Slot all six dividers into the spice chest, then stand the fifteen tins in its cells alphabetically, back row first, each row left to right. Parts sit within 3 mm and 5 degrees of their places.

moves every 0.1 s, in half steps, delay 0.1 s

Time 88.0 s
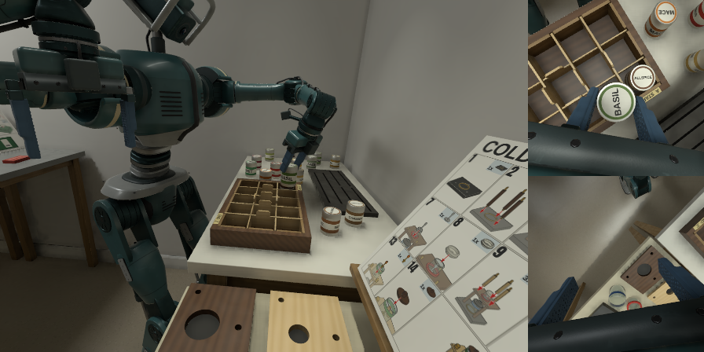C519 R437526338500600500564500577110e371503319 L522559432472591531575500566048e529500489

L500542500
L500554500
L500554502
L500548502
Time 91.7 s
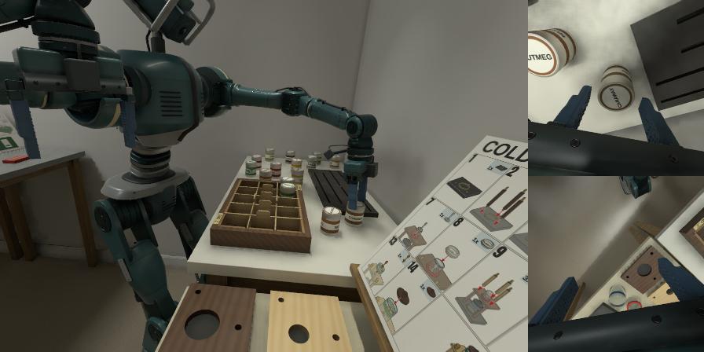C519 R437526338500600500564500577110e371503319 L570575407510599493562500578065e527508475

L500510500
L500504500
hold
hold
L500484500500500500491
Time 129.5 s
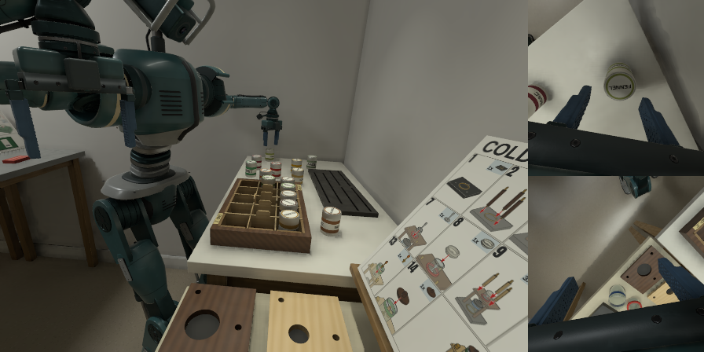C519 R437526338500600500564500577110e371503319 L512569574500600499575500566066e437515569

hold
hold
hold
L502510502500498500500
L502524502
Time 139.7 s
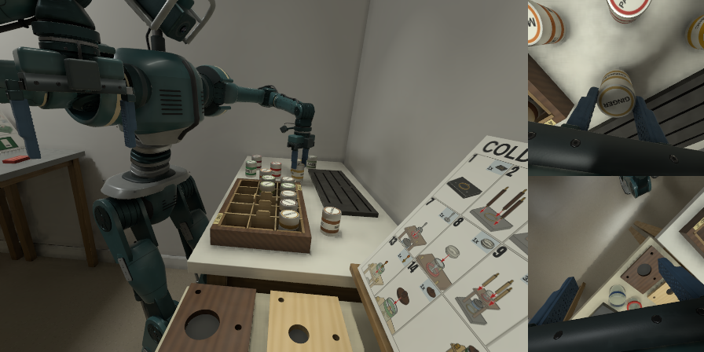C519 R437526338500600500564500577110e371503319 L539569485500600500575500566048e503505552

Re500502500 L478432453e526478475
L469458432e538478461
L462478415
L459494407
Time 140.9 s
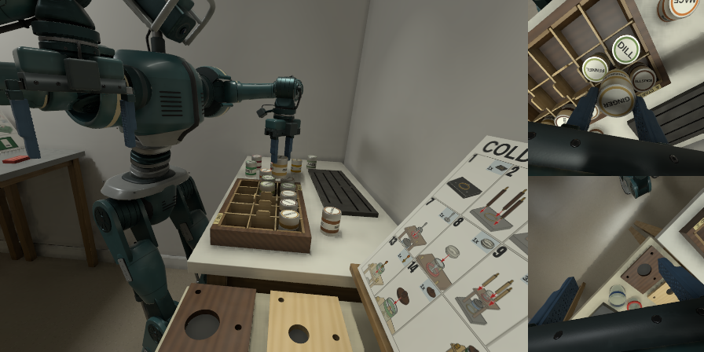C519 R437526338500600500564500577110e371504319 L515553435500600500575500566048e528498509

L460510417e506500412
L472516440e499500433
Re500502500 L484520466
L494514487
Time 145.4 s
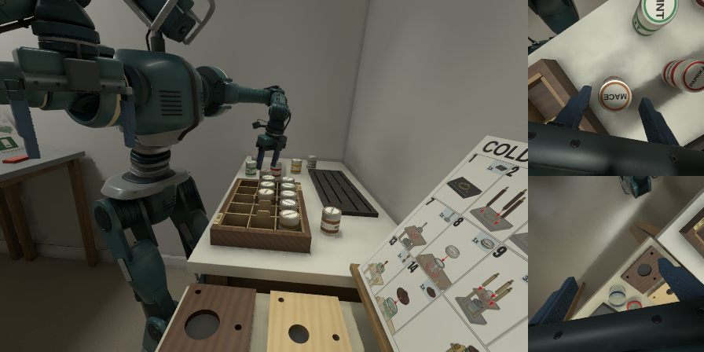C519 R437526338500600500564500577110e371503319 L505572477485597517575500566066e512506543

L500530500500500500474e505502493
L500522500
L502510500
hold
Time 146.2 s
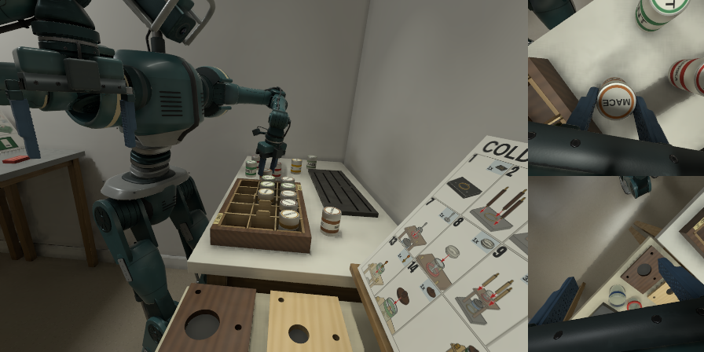C519 R437526338500600500564500577110e371504319 L506577477485597517575500566048e512507542

hold
L500484500500500500492
L500462500
L500434498
L499414494
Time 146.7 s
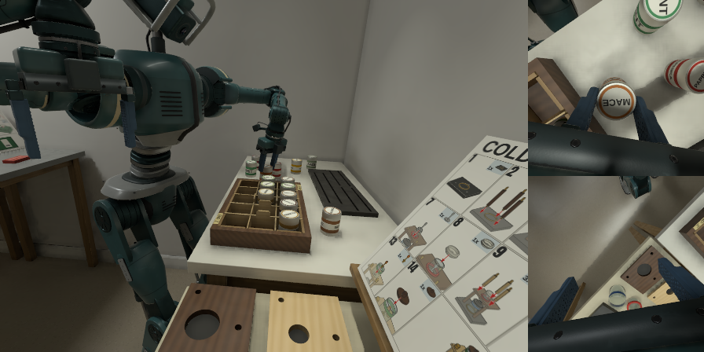C519 R437526338500600500564500577110e371504319 L506571477485597517575500566048e512506542

L500416474
L498432448500504500500
L500458423500506500500
L499480405500506500500e555478402
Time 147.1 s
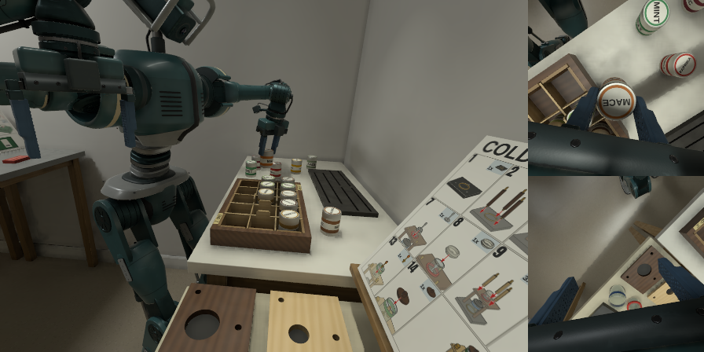C519 R437526338500600500564500577110e371504319 L505555469486598517576500565048e515500538

L499494397500506500500e549480393
L499500397500506500500
L499500397498506500500
L500500399498506500500
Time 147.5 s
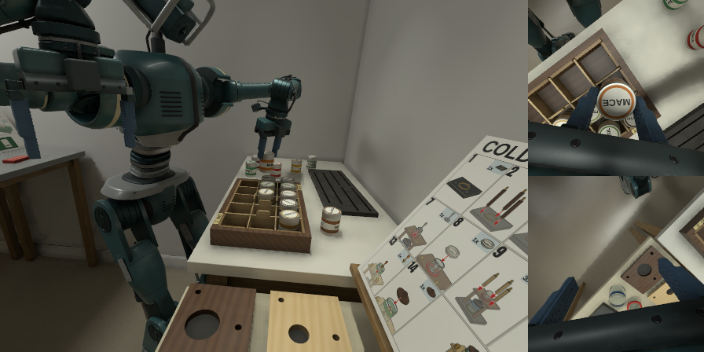C519 R437526338500600500564500577110e371504319 L505553444486597518579500561048e528496508

L500500399498508500500
L499500397498508500500
L499502395500506498500
L499502397500506498500e488498399
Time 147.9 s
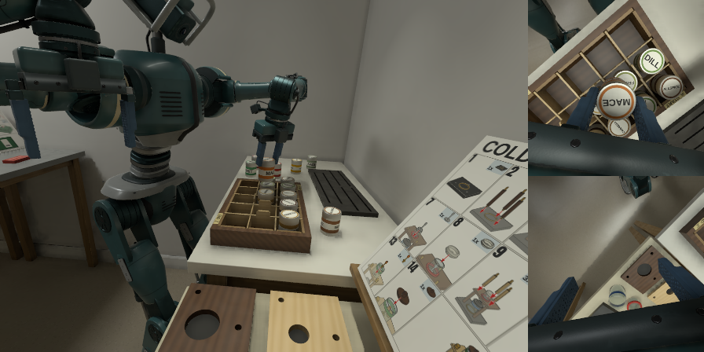C519 R437526338500600500564500577110e371504319 L504553421487597519583500556048e529497484

L500506399498506500500e480496404
L501510407498506500500e475502411
L502518435498504498500e482514440
L502522461498504498500e488514465
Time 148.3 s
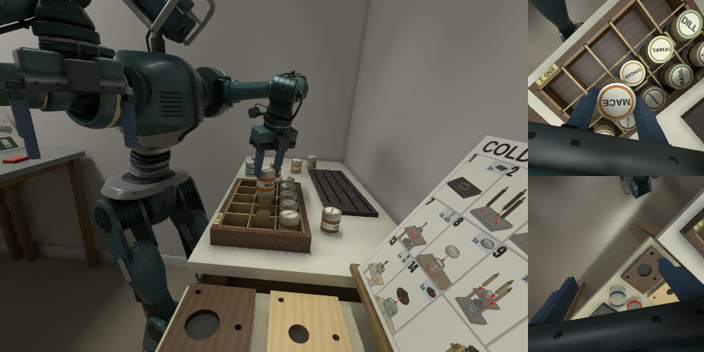C519 R437526337500600500564500577110e371503319 L504555401488597520585500553048e524498465

L504516485
hold
L502498500
hold
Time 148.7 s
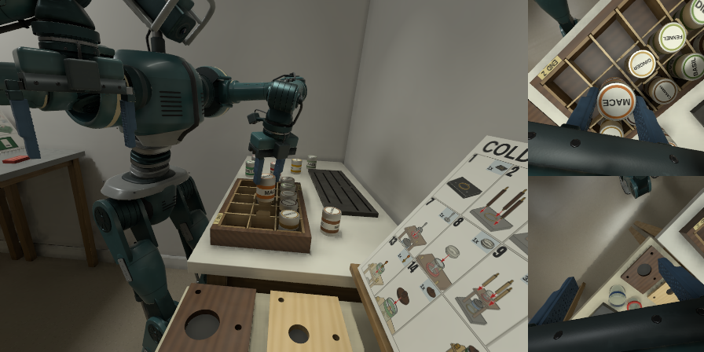C519 R437526338500600500564500577110e371504319 L504557399488598519585500552048e523499464

L500502500
L498512500
L496524501
L498542500
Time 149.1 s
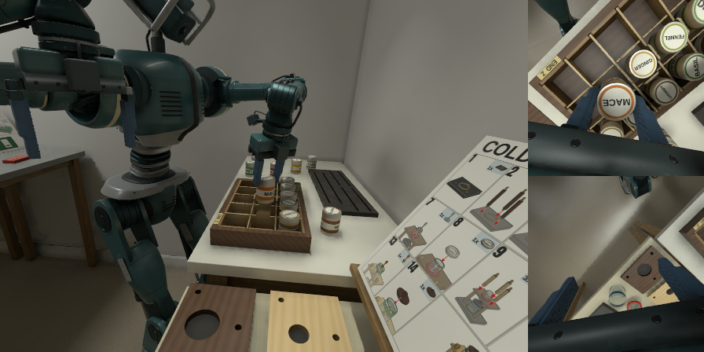C519 R437526338500600500564500577110e371504319 L504559399488598519585500552048e523499463

L500556500
L500558500
L500548500
L500534500500500500500
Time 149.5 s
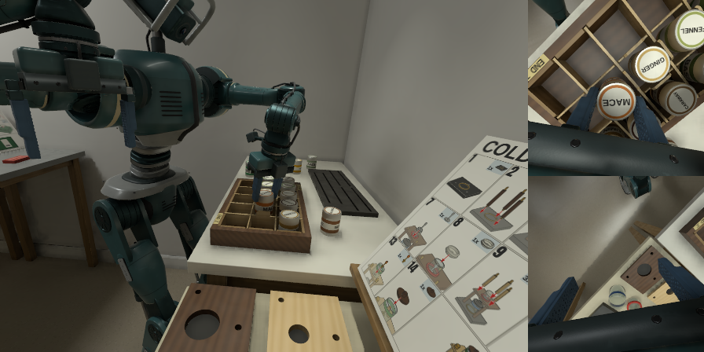C519 R437526338500600500564500577110e371504319 L504572399488597519585500552048e523507463

L500520500
L500510500
L500504500500500500512
L500502500
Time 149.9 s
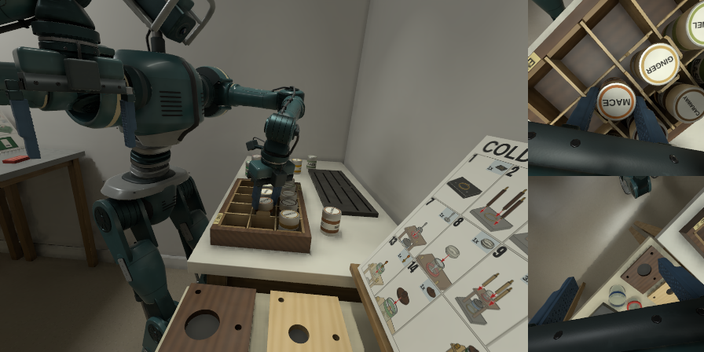C519 R437526338500600500564500577110e371504319 L504575399488597519585500552052e523509463

hold
hold
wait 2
L500482500
L500464502500500500506
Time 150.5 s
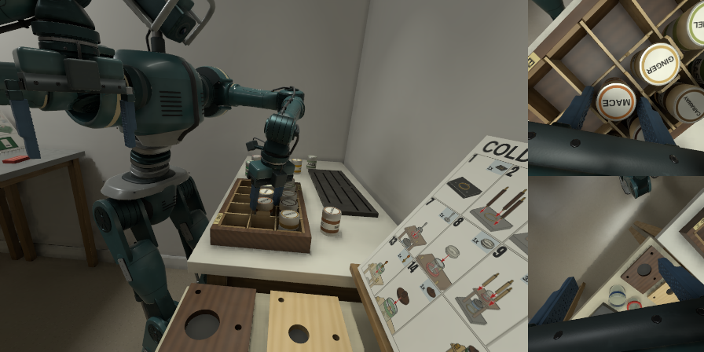C519 R437526338500600500564500577110e371504319 L504575399488597519585500552060e523508463

L505452517496506501500e512468524
L510450539492512501500
L518462564486520502500
L522482584482528503500
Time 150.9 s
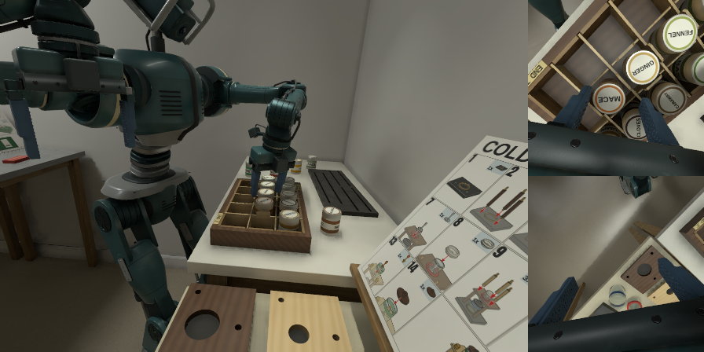C519 R437526338500600500564500577110e371503319 L505565404489598516588502548066e525503468

L519494592480530501500
L515500591482530501500
L510500589482530503500e498504622
L507500590480530503500e484500626
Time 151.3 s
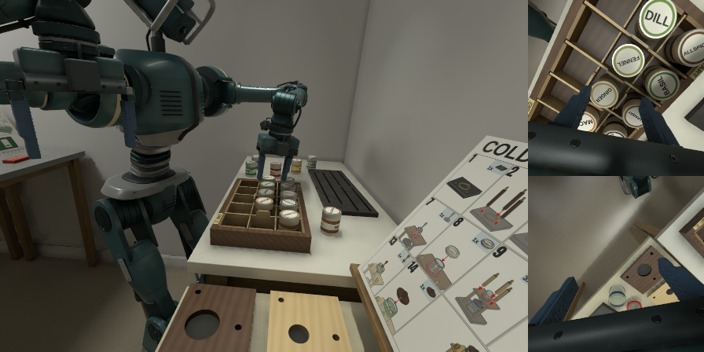C519 R437526338500600500564500577110e371503319 L509563423490599504596509527066e529503495

L503500591480530503500
L499500591482530503500
L494498588482530501500
L490500589480530501500
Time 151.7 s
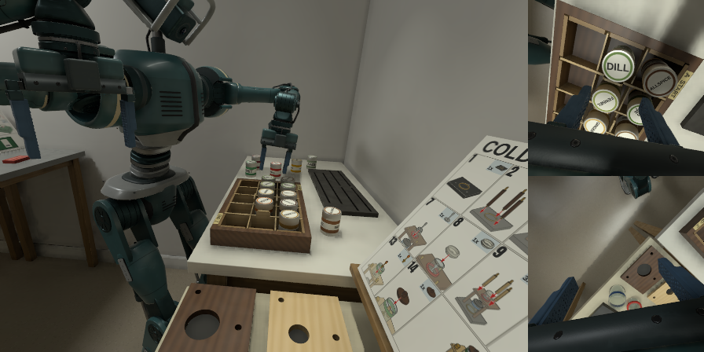C519 R437526338500600500564500577110e371504319 L510563443487599492599513502066e524504523

L488500589480530503500
L484500588482530503500
L478500587482530501500
L472498588480530501500
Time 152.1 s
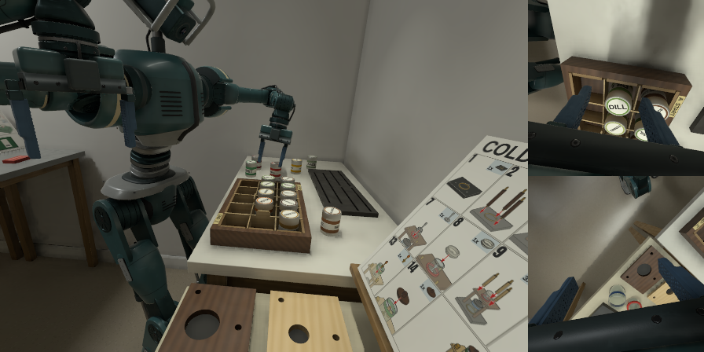C519 R437526338500600500564500577110e371504319 L507563465482596479596512474066e501506554

L468498588480530503500
L465498587480530503500
L463500587480532501500
Re498500500 L459502586482532501500e378494534
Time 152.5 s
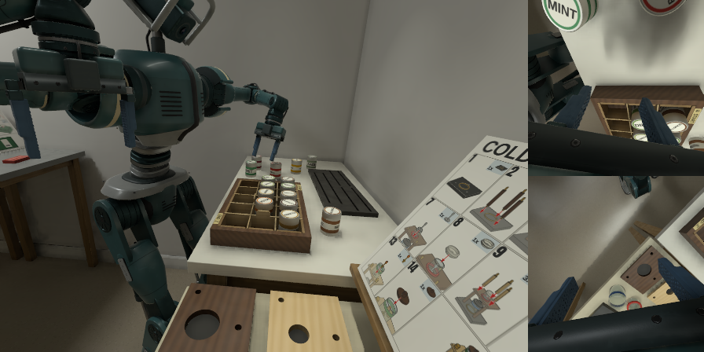C519 R437526338500600500564500577110e371504319 L500562485474591469587508451066e473503568

L453512583482530503500e390498520
L456520576482528503500e403496512
L468528554488520500500e438492504
L482530527494510501500
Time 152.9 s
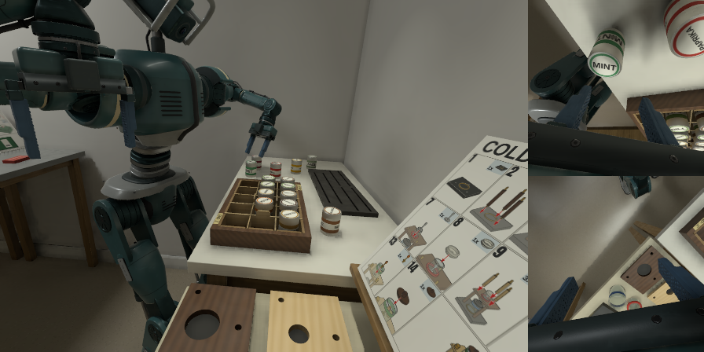C519 R437526338500600500564500577110e371503319 L491565501467587463576502435066e455502571

L494520511
hold
hold
hold
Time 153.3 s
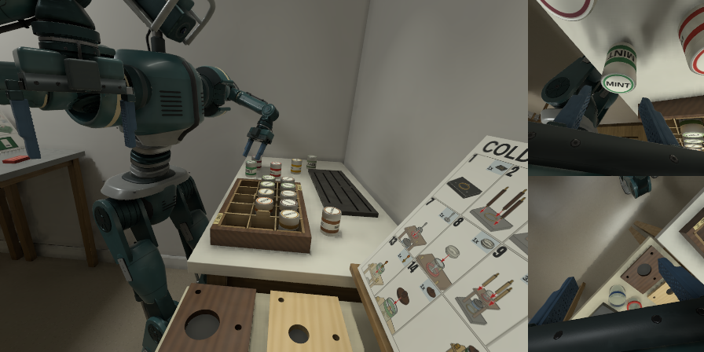C519 R437526338500600500564500577110e371503319 L489569504464585462573500432066e452501571

L500512500
L498524500500502498500
L498530500
L498528500500500500474
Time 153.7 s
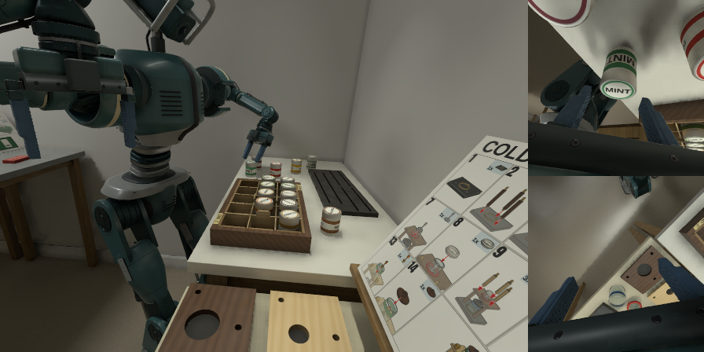C519 R437526338500600500564500577110e371503319 L488572504465586462572499431066e452501571

L500520500
L502510500
hold
hold
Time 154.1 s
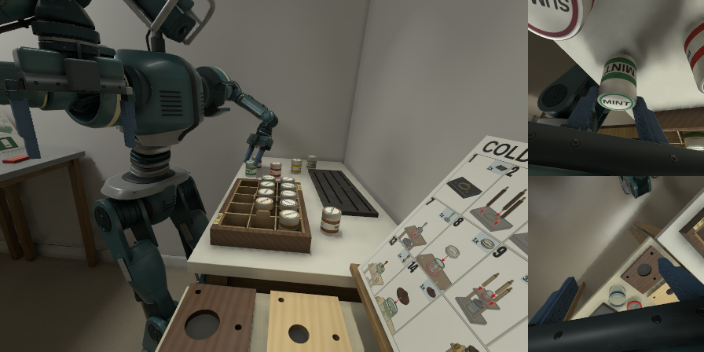C519 R437526338500600500564500577110e371503319 L488576504465586462572500431048e455501571

hold
L500502500502500500492
hold
hold
L500484502
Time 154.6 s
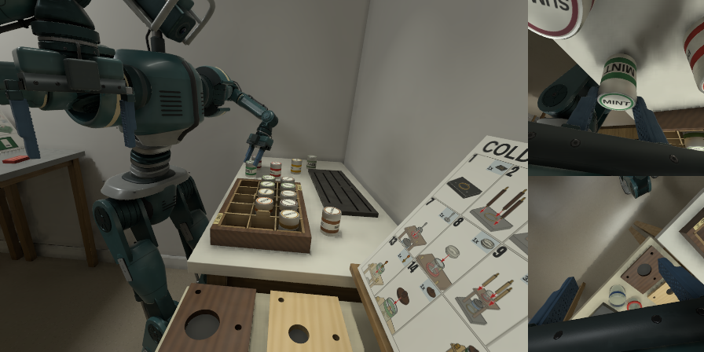C519 R437526338500600500564500577110e371503319 L488576504465586463572500431048e455501571

L500462500
L500432498e472506501
L501412494498498500500e473508498
L514416471498492500500e504508499
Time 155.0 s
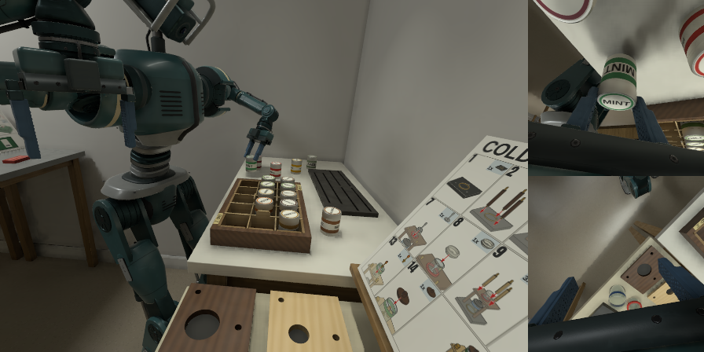C519 R437526338500600500564500577110e371503319 L488568504465586463573500431048e451501571

L528434447498484502500e542508499
L540460423500476502500e576506496
L546482407500472500500e594506491
L545494402498470500500
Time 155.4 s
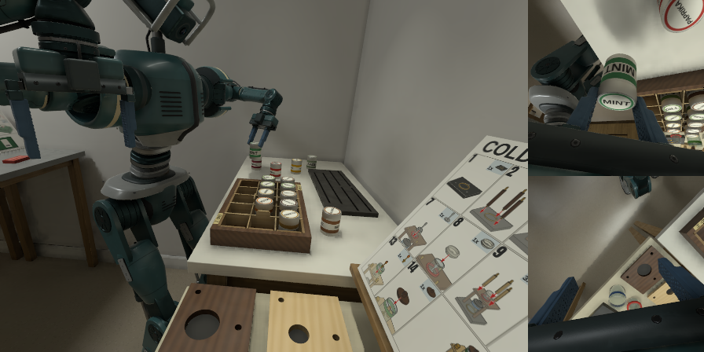C519 R437526338500600500564500577110e371504319 L494553494469586459580500440048e459503571

L542498400498468500500
L538498399498468500500
L536500395498468500500
L531500394500468498500
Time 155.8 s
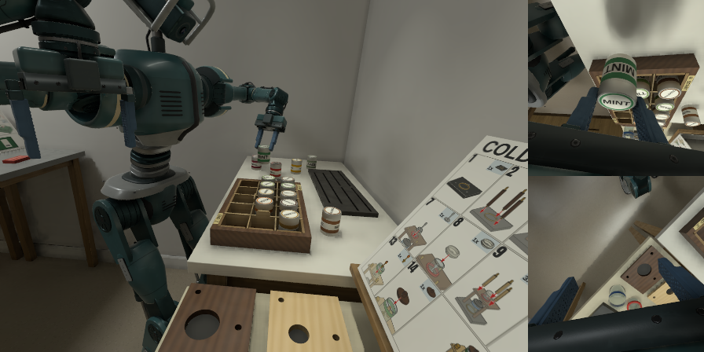C519 R437526338500600500564500577110e371503319 L504552469480586452593501463048e487504563

L527500394500466498500
L523500395498466500500
L519500394498468500500e594500416
L513500393500468500500
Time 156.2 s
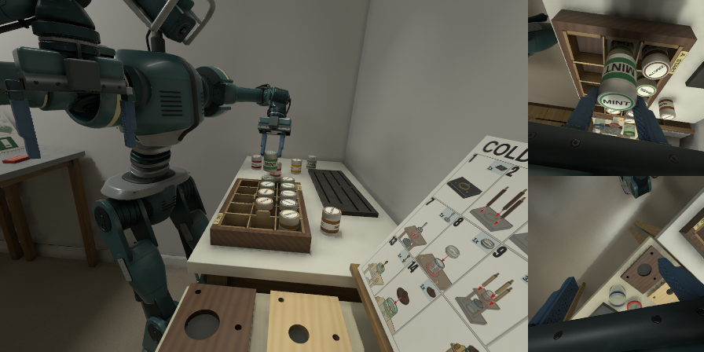C519 R437526338500600500564500577110e371503319 L509552449491586449599500484048e503505551

L509500393500468498500
L505500396500466498500
L501500394500466500500
L497500393498468500500
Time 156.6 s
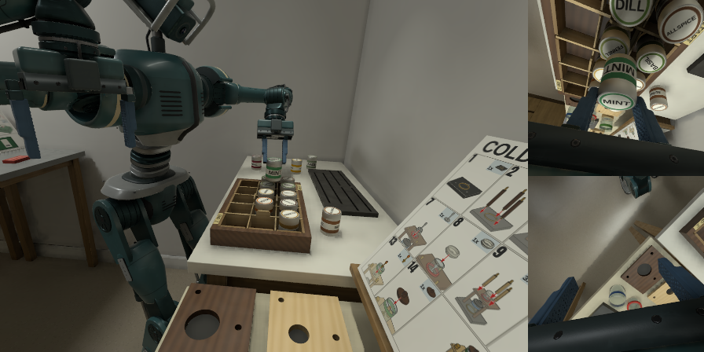C519 R437526338500600500564500577110e371503319 L511552425504586449600500509048e521505528

L491500394498468498500e535494369
Re502502500 L487500397500468498500e521494365
L484502399500470500500e507500367
L480506400500470500500e496504373
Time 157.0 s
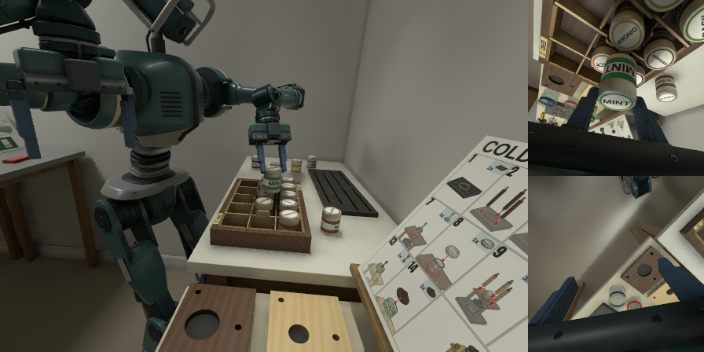C519 R437527338500600500564500577110e371504319 L509552402517586451595500533048e529505498

L479512408500472498500e484504379
L483518436500480498500
L490522465500490500500
L496516487498496500500
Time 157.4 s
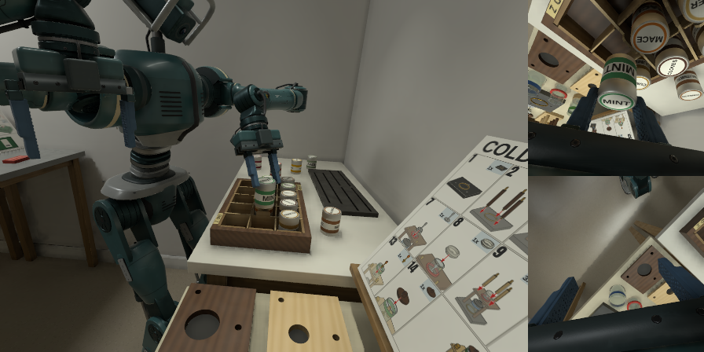C519 R437527337500600500564500577110e371504319 L504555383526586456586500551048e527506474

hold
L500500500
hold
L500502500
L498510498500500498500
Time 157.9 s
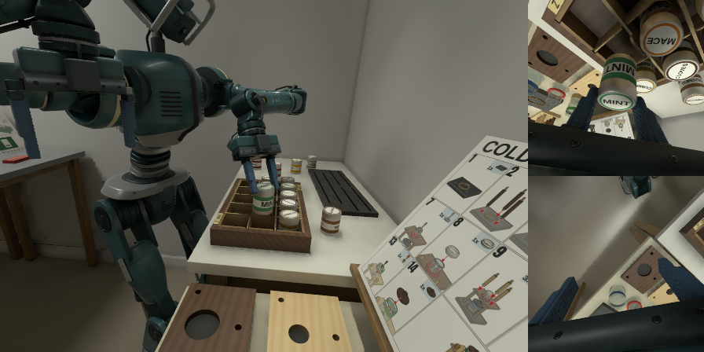C519 R437526338500600500564500577110e371504319 L504557381527586456585500552048e526507472

L495524497499500496500
L498540498
L500552500
L500552500
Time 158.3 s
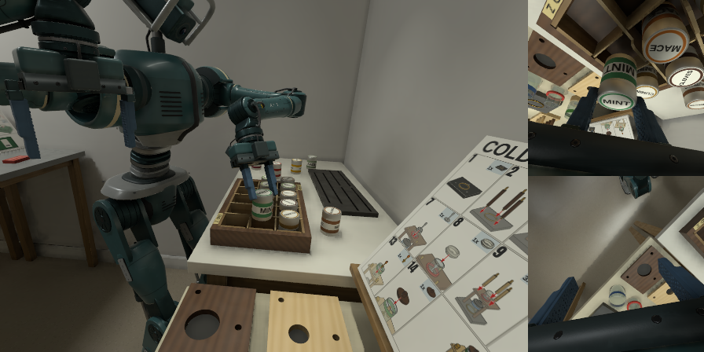C519 R437526338500600500564500577110e371504319 L503564381528585456585499552048e526512471

L500546500
L500534500
L500522500
L500512500e500498498
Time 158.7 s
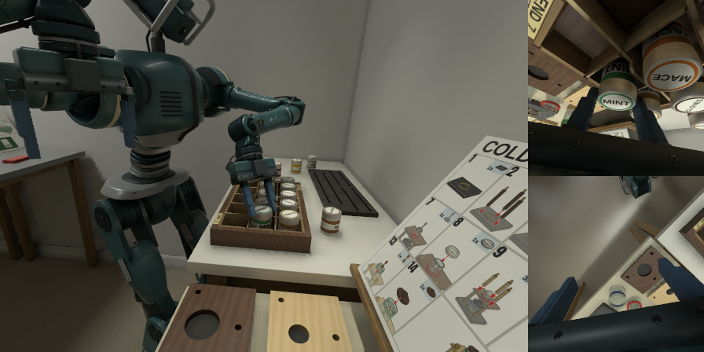C519 R437526338500600500564500577110e371504319 L503573381528585455585499552048e525517471

L500504500500500500512
hold
hold
hold
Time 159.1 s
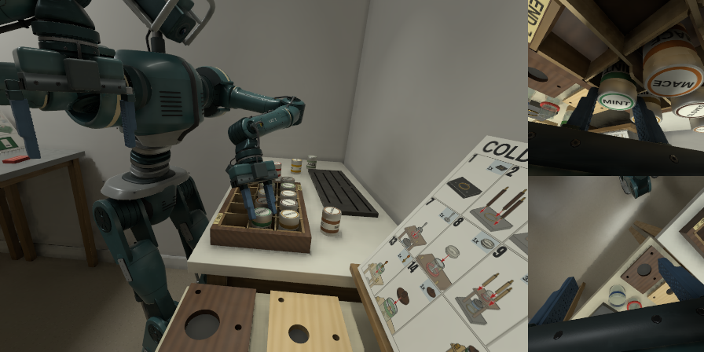C519 R437526338500600500564500577110e371504319 L503573381528585455585499552048e525516470

hold
hold
hold
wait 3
L500482500
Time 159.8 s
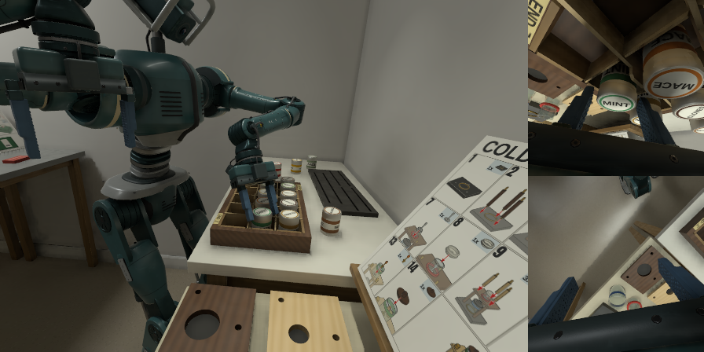C519 R437526338500600500564500577110e371504319 L503574381528585455585499552060e525516470

L502462502502500502506
L521450507507498505500
L542452511514496510500
L566468518521492517500
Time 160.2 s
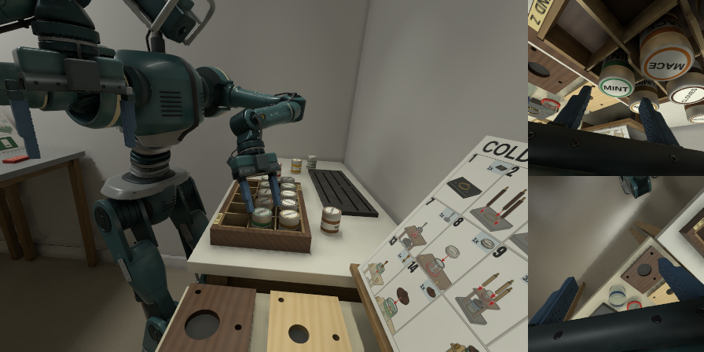C519 R437526338500600500564500577110e371504319 L507565382527587459585499553066e526510472

L581486523528492522500
L587498526530492523500
L587502526528490524500
L587502524528490522500
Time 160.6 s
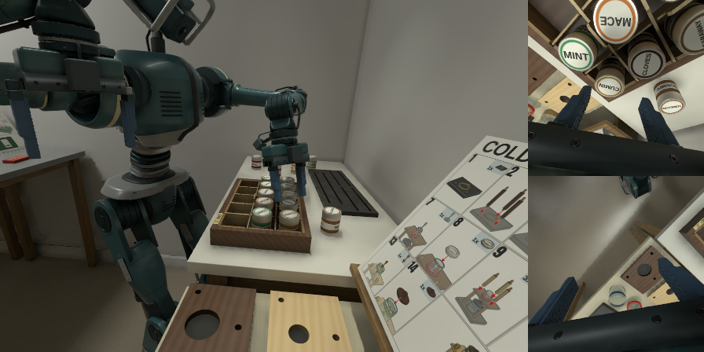C519 R437526338500600500564500577110e371504319 L522563386515596477582501558066e527508473

L587504524530490520500
L578510522527492518500
L570518521523492519500
L556526517518494513500
